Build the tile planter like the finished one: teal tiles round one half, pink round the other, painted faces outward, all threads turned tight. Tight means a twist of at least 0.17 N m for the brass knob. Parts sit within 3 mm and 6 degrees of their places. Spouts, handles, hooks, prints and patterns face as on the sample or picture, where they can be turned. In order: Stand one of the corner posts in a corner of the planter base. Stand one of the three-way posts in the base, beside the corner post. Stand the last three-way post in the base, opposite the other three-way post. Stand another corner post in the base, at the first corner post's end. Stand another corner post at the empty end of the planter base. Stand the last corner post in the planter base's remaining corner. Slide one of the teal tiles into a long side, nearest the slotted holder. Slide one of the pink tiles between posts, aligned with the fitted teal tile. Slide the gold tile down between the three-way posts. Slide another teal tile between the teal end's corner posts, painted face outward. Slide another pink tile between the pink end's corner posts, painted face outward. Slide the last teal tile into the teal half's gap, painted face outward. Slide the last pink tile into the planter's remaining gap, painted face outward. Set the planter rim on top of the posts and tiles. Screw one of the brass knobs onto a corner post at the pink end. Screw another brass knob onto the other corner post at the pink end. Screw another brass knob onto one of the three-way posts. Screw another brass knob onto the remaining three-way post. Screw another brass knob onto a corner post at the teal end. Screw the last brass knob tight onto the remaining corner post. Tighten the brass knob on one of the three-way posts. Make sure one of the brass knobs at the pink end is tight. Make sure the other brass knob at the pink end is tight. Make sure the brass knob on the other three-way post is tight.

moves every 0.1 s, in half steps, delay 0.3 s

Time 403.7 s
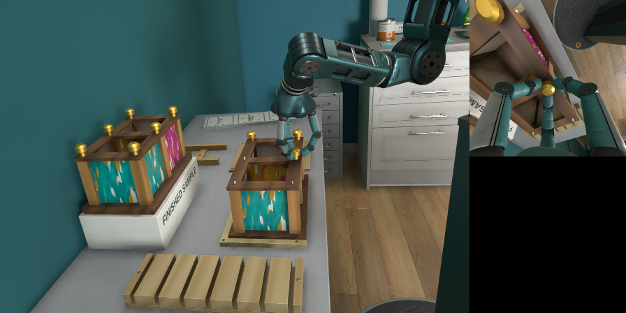C524 R524589457499600500526500403023t500479651i517510651m484509652e591545459

R500500500500498500500t500501500i500500499
R500500498500466500500
R502502498498422500500
R504502501498392498500
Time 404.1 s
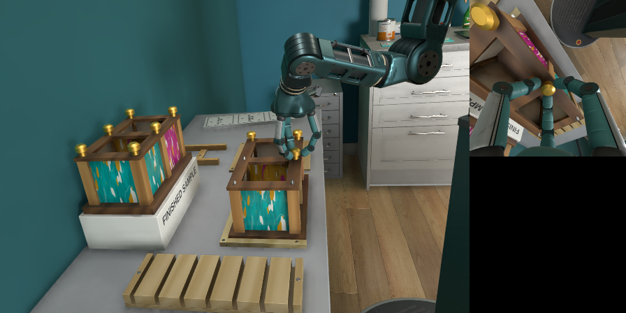C524 R524589457500600500522500402026t500478651i518510651m482510652e590544459

R504500503500384500500t500499501i502501502m499501501
R502498500500382502500t500502501i499500502m502499501
R500500500500386502500t500503501
R498500502500450502500t500499500i496498500
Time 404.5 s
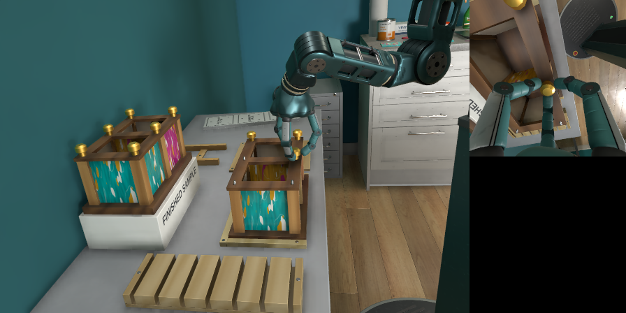C524 R525589457501600499562499422025t500479651i518510651m483510652e597546462

R500500502500538500500t500505497i493496496m507496496
R500500500500598500500t500511494i486492492m515491491
R498500500502616500500t500511495i488493493m513492492
R498498500502618500500t500504499i496498499m505497498
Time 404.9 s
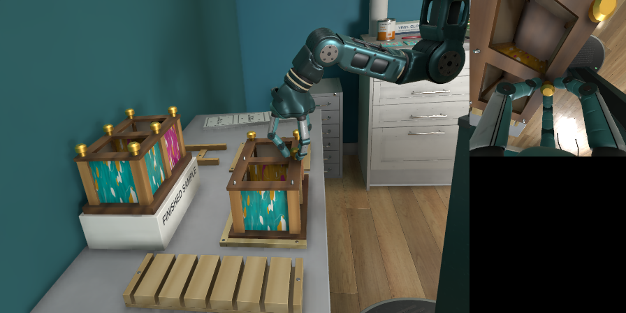C524 R525589457500600500598500478024t500479653i518510652m483510653e605547464

R500498500500616500500t500498501i502501501m499501501
R500498502500552500500t500497501i502501501m498501501
R500500502500462498500t500497500i503502500m497501500
R502500500500402498500t500497500m497502500
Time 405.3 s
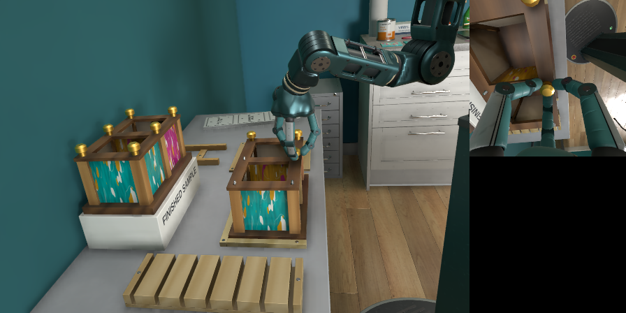C524 R525589457500600499557499418020t500480651i515509651m485509652e596546461

R502500500500384500500t500501500i501501500m501499500
R502498500500382502500t500504500i501501501
R500500500500386502500m503498500
R498500502500448502500t500501500i499500500
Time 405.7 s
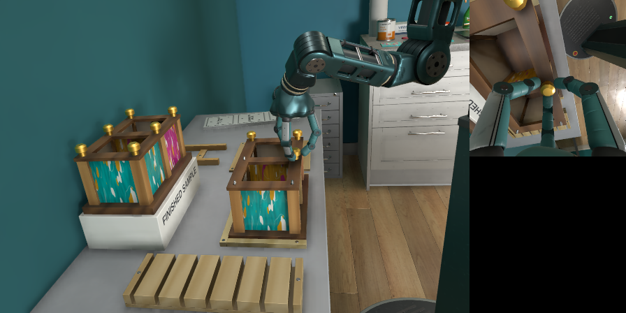C524 R525589457501600499562499422027t500477652i518511652m482511652e597546462

R500500502500538500500t500505497i492495496m508496496
R500500500500598500500t500510495i486492493m514492492
R500500500502616500500t500506497i492495496m509495495
R500498500502618500500t500502500i498499500m503498499
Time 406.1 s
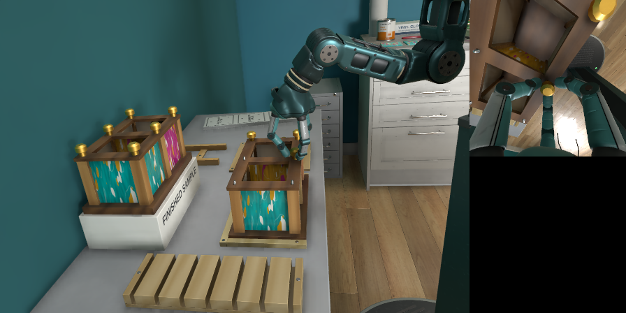C524 R525589457500600500598500478025t500479652i519511652m483510653e605547464

R500498500500616500500t500499501i503502501m499501501
R500498502500552500500t500498501m498501501
R500500502500462500500t500498500i504502501m498501500
R502500500500400500500t500497500i503502500m497502500
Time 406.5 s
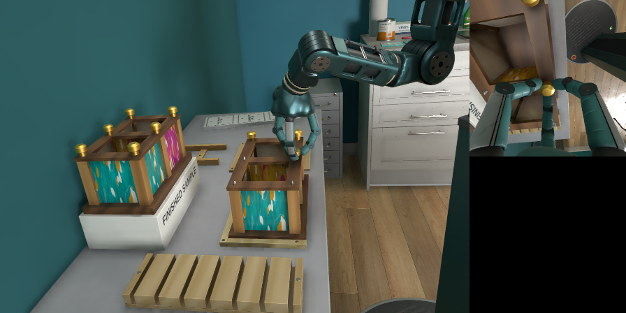C524 R525589457500600500557499418021t500480652i516509651m484509652e596546461

R504500501500384500500t500501500i501500501m501499500
R502500500500382500500t500505500i497498501
R500500500500386502500t500505500
R498500500500450502500t500501499i499499499m502499499
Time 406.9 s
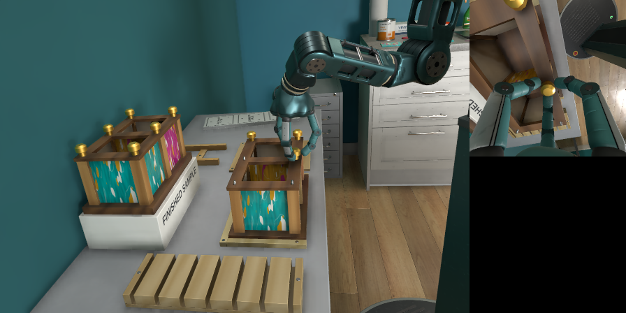C524 R525589457501600499563499422027t500477652i519511652m482510653e597546462

R500500500500538502500t500508496i492495495m510494495
R500500498500598500500t500511494i487493492m516491491
R500500500500616500500t500506497i494497497m508495496
R500498500500618500500t500502500i499499500m503499499
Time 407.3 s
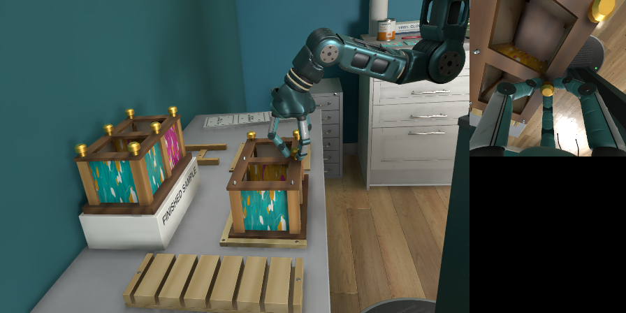C524 R525589457501600500598499478023t500480653i517510653m483510653e605547464

R500498500502614500500t500499501i501501501m499501501
R500498502502552500500t500498500i502501500m498501500
R500500502500462500500t500498500i502501500m498501500
R502500500498402498500t500497500i502501500m497501500
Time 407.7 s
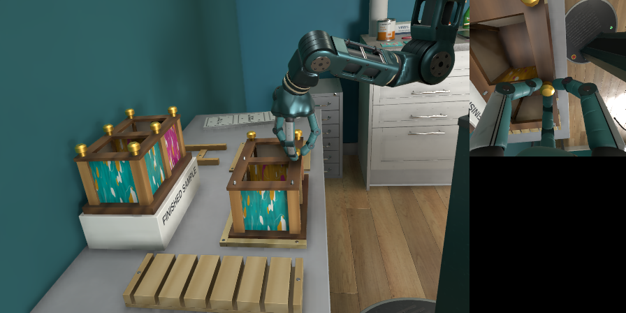C524 R525589457500600499557499418021t500480652i516509651m484509652e597546461

R502500500500384500500t500501500i501501501m501500500
R500498500500382502500t500501500
R500500500500384502500t500507497i493496497m509495496
R498500500500450502500t500503500i498499500m502499500
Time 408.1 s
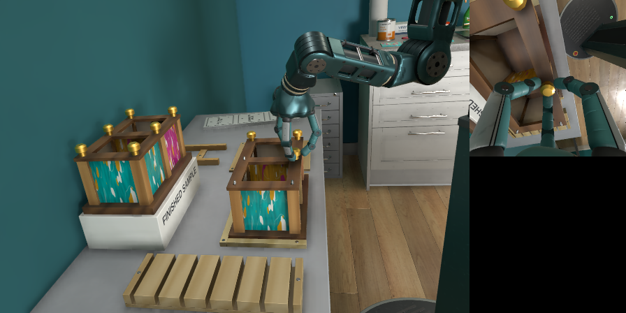C524 R525589457501600500562499422026t500477652i518510651m482510652e597546462

R500500502500538500500t500503499i497498499m504498499
R500500500500598500500t500509496i490494495m512493494
R500500500500616500500t500513494i485491491m517490490
R500500500502618500500t500505498i494497497m507496496
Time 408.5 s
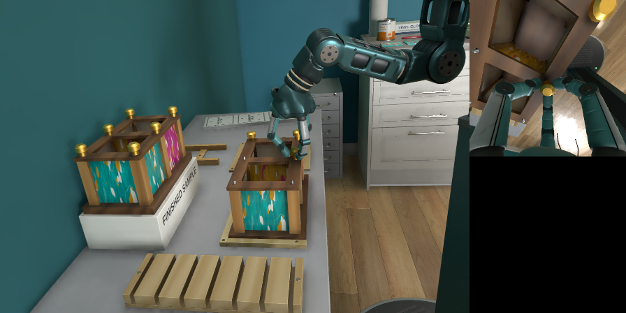C524 R525589457500600500598500478022t500480652i517510651m484509652e605547464

R500498502502616500500t500499501i502501501m499501501
R500498502502584500500t500498501i503502501m498501501
R500498502500540500500t500497500m497502500
Rt500497500i503502500
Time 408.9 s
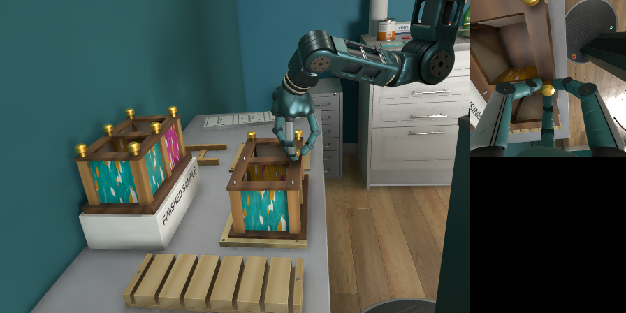C524 R525589457500600499557499418020t500480652i515509651m485509652e596546461

Ri502501500m498501500
Ri502501500m497502500
R500500498500466500500t500499500
R500502498500420500500i501501501
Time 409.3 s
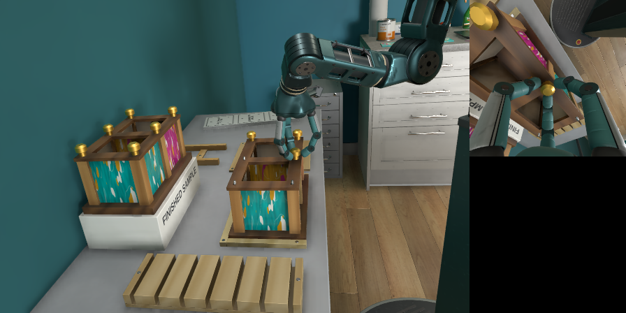C524 R525589457500600500521500402027t500477652i518511652m482510652e590544459

R502502500500392500500
R502500502500384500500t500501500m501500500
R502498502500382500500t500505500i496498500m504498500
R502500502500386500500i495497500
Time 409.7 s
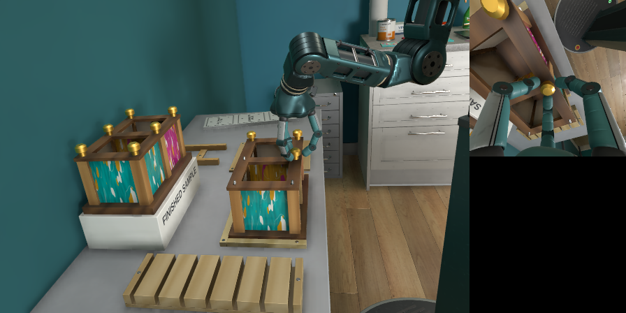C524 R524589457500600500546500411031t500476652i520512652m479512652e594545461

R500500502500450502500t500505500m504498500
R500500500500538502500t500502499i497498499m502499499
R500500498500598500500t500506497i493496496m507496496
R500500500500616500500t500507496i492495495m509495495
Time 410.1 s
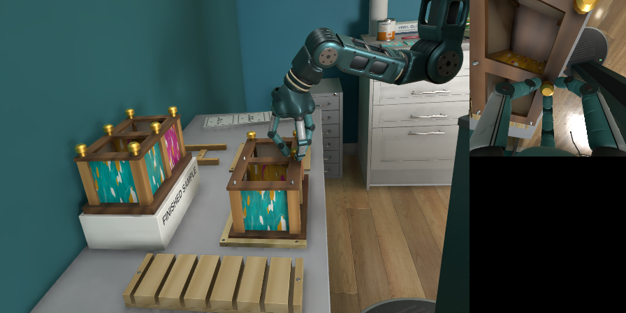C524 R525589457501600500596499473026t500479653i518511653m482511652e604547464

R498500500500618500500t500503499i497498499m503498499
R498498500500614500500t500499501i501501501m499501501
R500498500502552500500t500498501i502501501m498501501
R500500500502462500500t500498501i503502501m497502501
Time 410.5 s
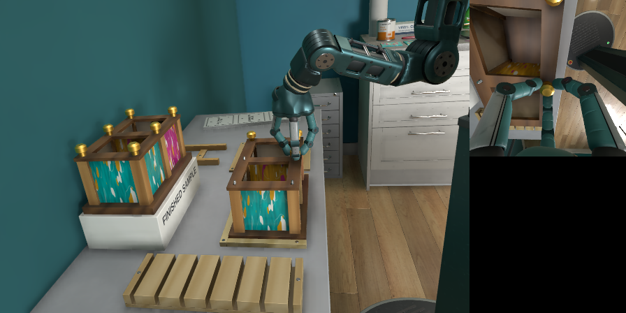C524 R525589457500600499573499431021t500480652i515509651m484509651e600546463

R500500500500402498500t500497500m497502500
R502500502500384500500t500502500i499499500m500500501
R502500502500382500500t500504498i497498498m503499499
R502500500500386502500t500510496i490494495m510494496
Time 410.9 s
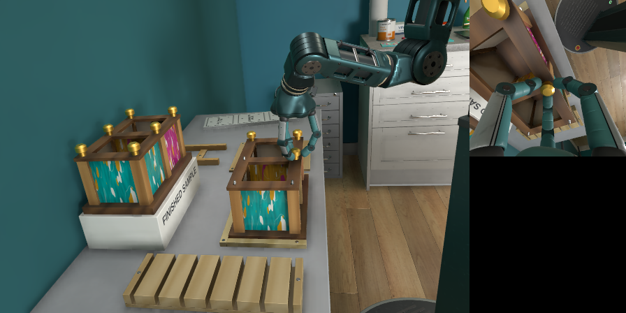C524 R524589457500600500546500411025t500479653i518510653m482510652e595545461

R498498500500450502500t500514494i484491492m516491492
R500500500500538502500t500515493i484491491m516491491
R500498498500598500500t500513494i486492492m514492492
R498498498500616500500t500511495i488493494m512493494
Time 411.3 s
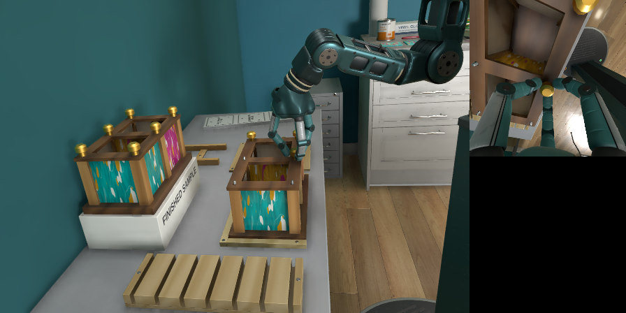C524 R525589457501600500596499473022t500480652i516509651m483510652e604547464

R498498500500618500500t500505498i495497498m506497498
R498498500500614500500t500499500i500500501m499500500
R498498500502552500500i501500500
R498500500502464500500t500498500i501501500m499501500
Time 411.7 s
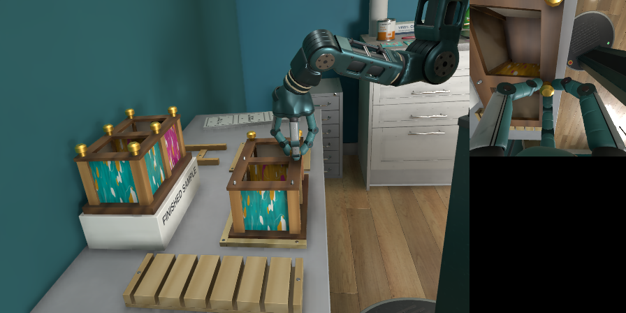C524 R525589457501600500573499431019t500481652i514508651m484509651e599546462

R500500500500402498500t500498500i501501499m498501500
R504500503500386498500t500499500i501500500m499500501
R502500502500382500500t500502499i498499499m501499499
R502500502498386502500t500509496i489494495m510494495
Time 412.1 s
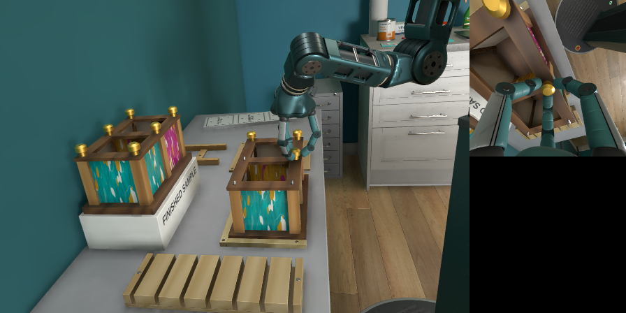C524 R524589457500600500546500411024t500479652i517510652m483510652e594545461

R500500502500450502500t500516493i481489490m519489490
R500500500500538502500t500519491i478487486m521488487
R498500500500598500500i480488488m520488488
R498500500500616500500t500515493i482490490m517490490
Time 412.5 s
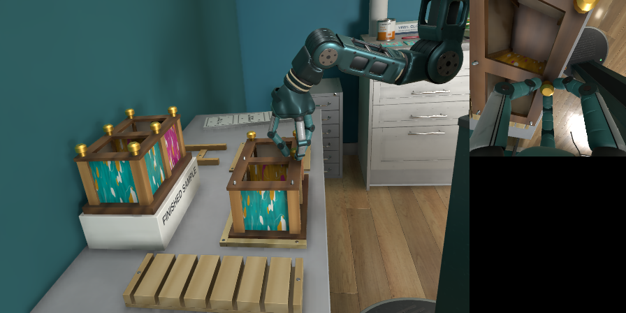C524 R525589457501600500596499473022t500479652i516509651m484509651e604547464

R498498500502618500500t500507497i492495496m508495496
R498498502502616500500t500499500i501500500m500500501
R500498502500552498500t500499500m499501500
R500500502500462498500t500498500i501501500m499501500
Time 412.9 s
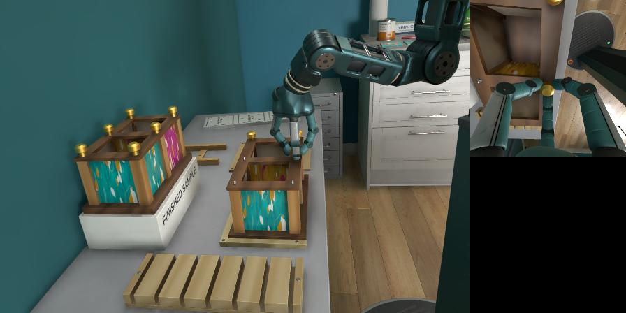C524 R525589457500600499573499432019t500481651i514508651m485509651e600546463

R502500502500402498500t500498500m499501499
R504500503500384500500t500499501i501501501m499501501
R502500502500384500500t500503501m501499502
R500500500500386500500m502499501
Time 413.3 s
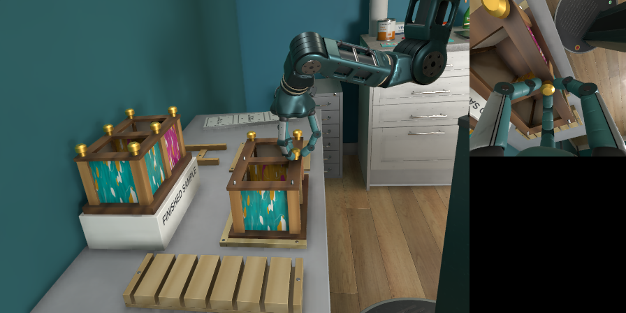C524 R524589457500600499546499411023t500479652i517510652m484509651e594545461

R498500500500450502500t500505498i493496497m505497497
R500500500500538502500t500511494i484491492m514492492
R502500500500598500500t500512494i483490491m515491491
R500500500500616500500t500507497i490495496m510494495
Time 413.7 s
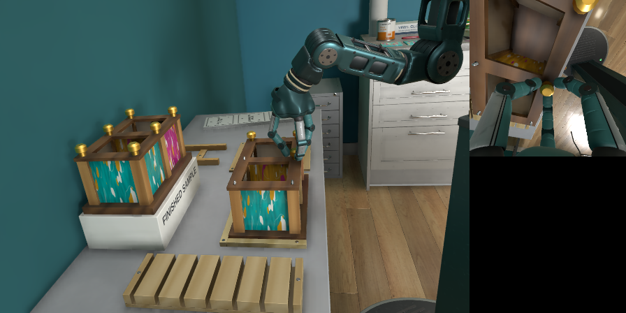C524 R525589457501600500596499473025t500479653i518511653m483510653e604547464

R500498500500618500500t500503499i496498498m504498498
R500498500502616500500t500499500i501500500m499500500
R500498500502584500500t500499500i501501500m499501500
R500498500500540500500t500498500i502501500m499501500
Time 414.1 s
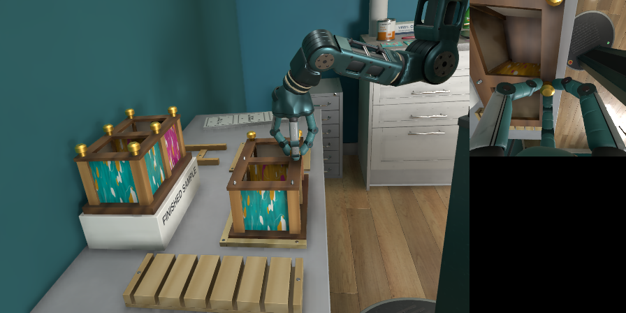C524 R525589457500600499573499431020t500481652i515509651m484509651e599546462

Rt500498500i502501500m498501500
Rt500497500i502501500m498501500
Rt500498500i502501500m498501500
Ri502501500m498501500
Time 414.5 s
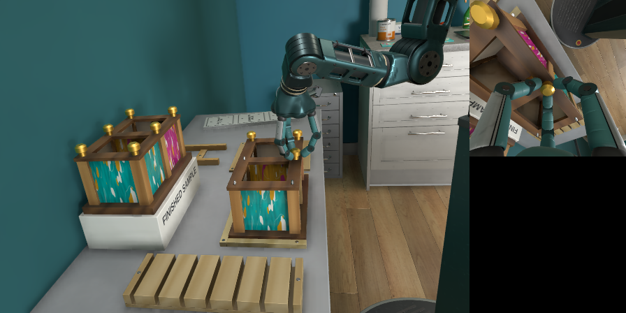C524 R525589457500600500522500403024t500479652i517510652m482510652e591544459

R498500500500486500500t500499500i502501500
R500500500500444500500
R502502500500406500500m499501500
R502500502500388500500
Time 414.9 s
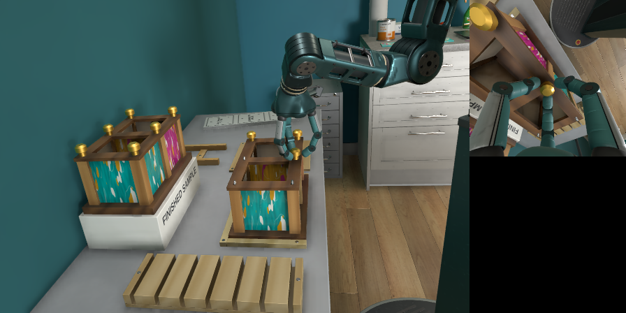C524 R525589457500600500522500402029t500476652i519511652m480511652e590544459

R502500502500384500500t500503501i498499501m502499501
R502500500500382502500t500504501i497498501m503498501
R500500500500410502500t500505500i496498500m504498500
R498498502500494502500t500502499i498499499m502499499
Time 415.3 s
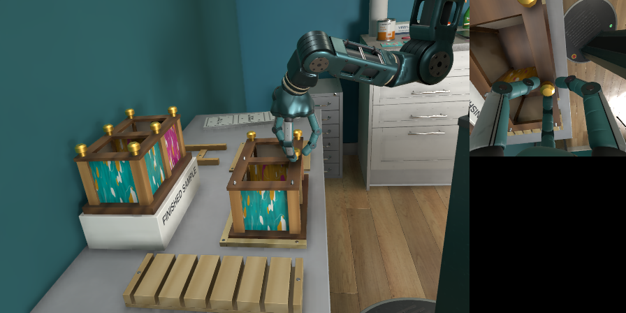C524 R525589457501600500570499429032t500476652i521512652m479512652e599546462

R500500500500572500500t500505497i494497497m506497497
R500500498500612500500t500509496i490494495m510494495
R500500500502618500500t500509496i490494495m511494495
R500500500502618500500t500505498i495497497m505497497
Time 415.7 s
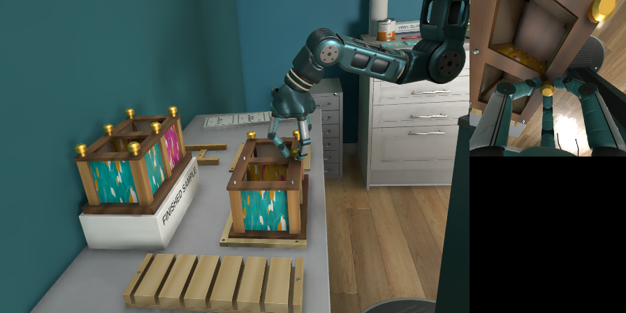C524 R525589457501600500597499474024t500479653i517510652m482510652e605547464

R500498500502590500500t500498500i502501500m498501500
R500498502500508500500t500495500i506503501m495503501
R500500500498428498500t500495501i506504502m495503502
R502500500500390500500m496502501
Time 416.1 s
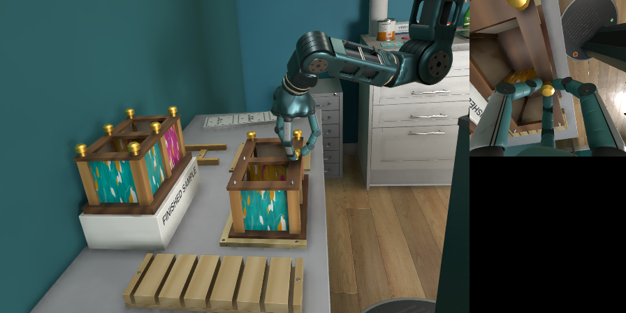C524 R525589457500600500548500412020t500481652i515509651m484509651e595545461

R502498500500382500500t500503501i498499501m503498501
R500498500500382502500t500505500i495497500m505497500
R498500502500410502500t500506500
R498500502500494502500t500504498i495497497m504497497
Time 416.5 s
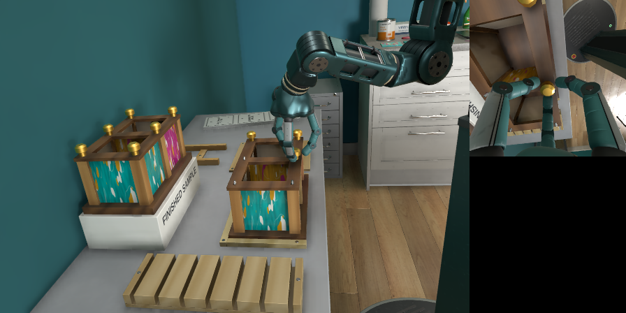C524 R525589457501600500570499429032t500475653i521512653m479512653e599546462

R500500500500574500500t500506497i493496496m507496496
R500500500500610500500t500503498i497498498m504498497
R500500500500616500500t500502499i499499499m502499499
R500500500500618500500t500501500i500500501m500500501
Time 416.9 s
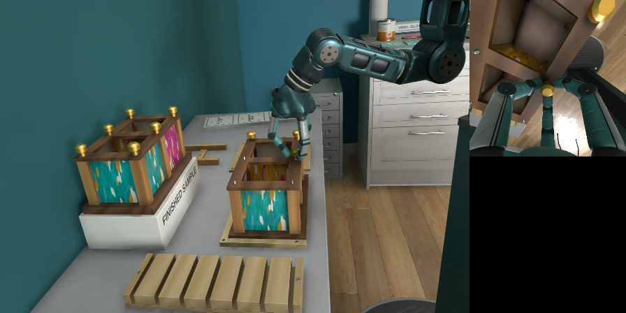C524 R525589457501600500596499474023t500480653i516510652m483510653e605547464

R498498500502590500500t500499501i501501501m499501501
R498498500502508500500t500498500i502501500m499501500
R500500500500428500500t500497500i502501500m498501500
R502500500500390500500t500497500i502501500m497502500
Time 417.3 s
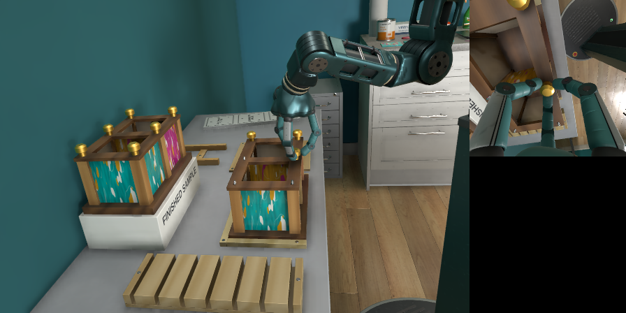C524 R525589457500600499548499412022t500480652i516509651m483510652e595545461

R504500503500382500500t500505500i501500500m504498500
R502500500500382500500
R498500500500412502500
R498500500500494502500t500503499i498499500m502499499
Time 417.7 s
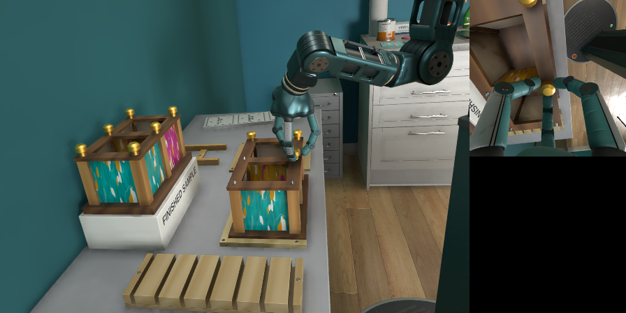C524 R525589457501600500570499429028t500477653i519511652m481511653e599546462

R502500500500572500500t500511494i487493494m514492492
R502500500500610500500t500517491i479488488m522487486
R500500500500618500500t500518491
R500498502500618500500t500519490i481489488m521488486
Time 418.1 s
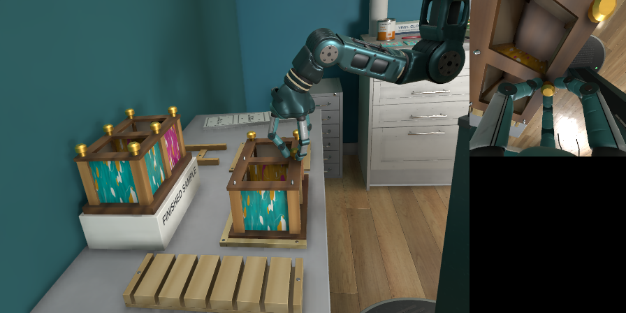C524 R525589457500600500596500473024t500481653i519511652m483510653e605547464

R500498502500606500500t500521489i479488486m524486484
R502498502502562500500t500523487i476486484m526485481
R502498500502524500500
Ri475485483
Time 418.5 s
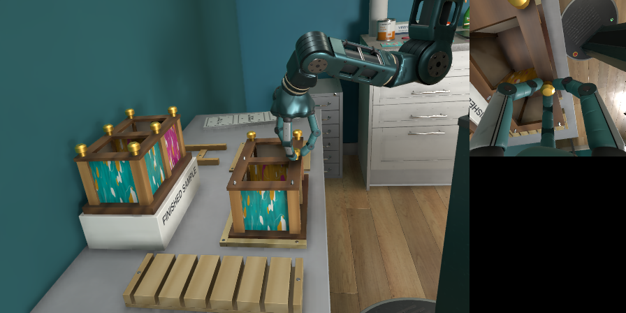C524 R525589457500600499548499412019t500482652i515509651m485509652e595545461

hold
Rt500515492i483490490m518489489
R502498500498498498500t500504498i496498498m505497498
R502498500498482498500t500499500i501500500m499500500
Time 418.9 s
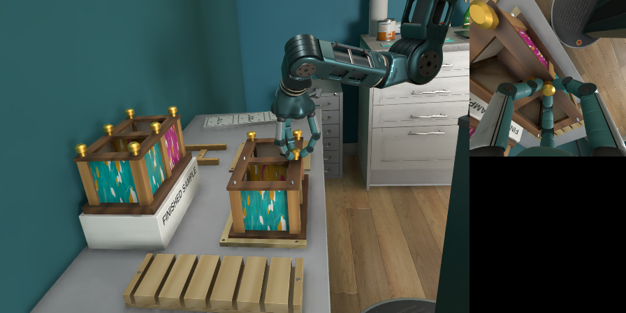C524 R524589457499600500522500403018t500482652i516509651m485508651e591544459

R502498500500444500500t500499500i501501500
R504498501500410500500t500498500i501501500m499501500
R502498500500390500500t500498500i501501500m499501500
R502500500498384500500t500506498i495497498m507496497
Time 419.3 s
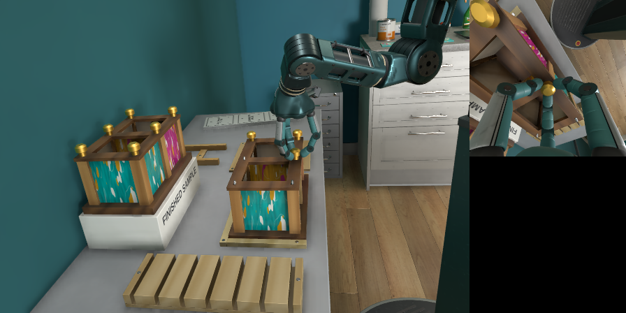C524 R524589457501600500527500404021t500481652i517510651m484509652e591544459

R500500500498382502500t500515493i484491492m518490490
R498500500499410504500t500523488i475486484m527485482
R500500500500494502500t500523488i476486484m528484481
R500498500500572502500
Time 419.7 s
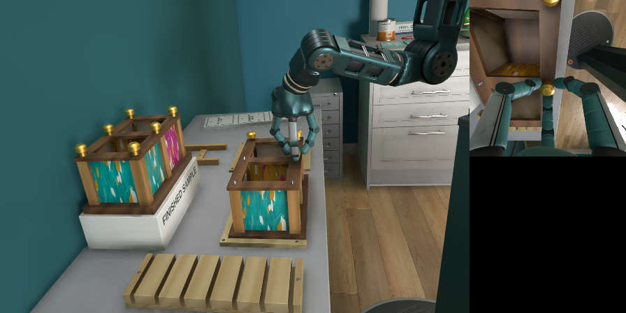C524 R525589457502600500584499445024t500479652i517510651m483510652e601546463

R500498500500610500500t500521489i478487486m526485483
R500498500500616500500t500520489i479488486m525485483
R500498500500618500500t500521489i477487485m527484482
R500498500502606500500t500522488m526485482
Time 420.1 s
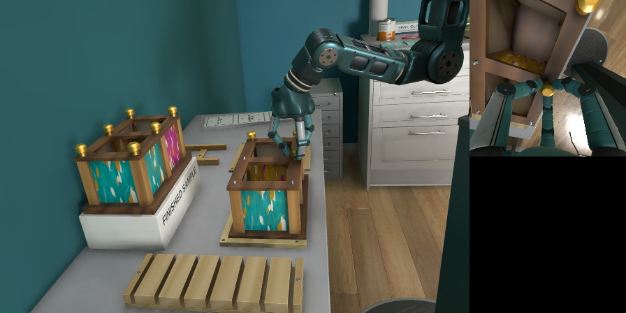C524 R525589457501600500590499456018t500482651i514508650m485509651e603546464

R500498502502566500500
hold
hold
R502498502500500500500t500520489i478488486m523486484
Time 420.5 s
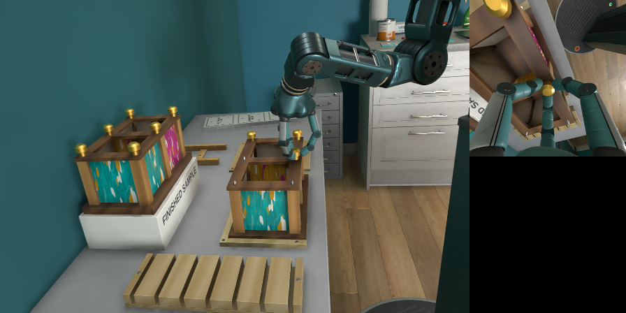C524 R525589457500600500533500406018t500482651i515508650m485509651e592545460

R502500502498496500500t500509496i490494495m511493494
R500500502498494500500t500499500i500500501m501500500
R500498502500494500500i501500500m499500500
R500486502t500499500i501501500m499501500
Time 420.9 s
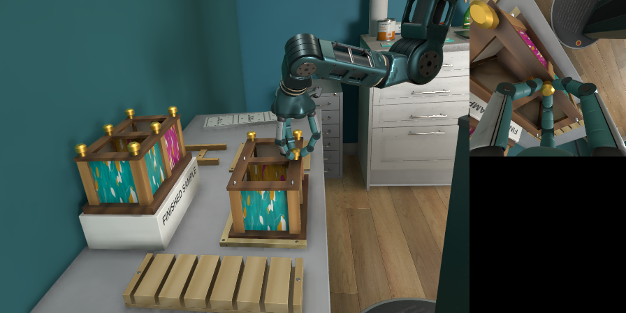C524 R525589457500600500523500403018t500482651i515509650m485509651e591544459

R501474504t500498499i501501499m499501499
R500456520498498498500t500496499i503502499m498501499
R498448542499496496500t500498500i502501500m499501499
R497460575499496494500t500494501i506504501m493504501
